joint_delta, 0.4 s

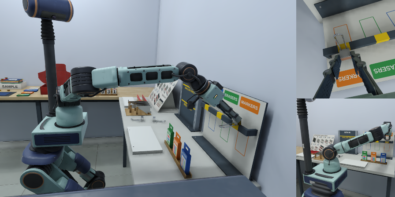R joints 74 68 89 72 -66 43 -3, 721 -355 258, 79 0 -61, 0 100 0, 31. Torso joints 271. Base. Camera 233 -978 505, 20 94 -26, 98 -20 5

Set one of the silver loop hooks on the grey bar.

R444490488415525588469470 B500500500
